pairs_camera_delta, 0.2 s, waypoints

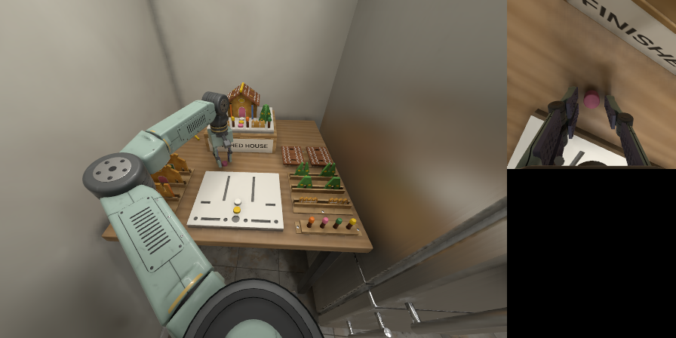R -128 -39 736, 0 73 68, 89 -31 34, 38. Base. Head 0 43. Camera 503, 0 -73 -68

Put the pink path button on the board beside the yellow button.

position x=+0 y=+0 z=+0 grip=-24 | base forward=+0 left=+0 turn_left=+0.0
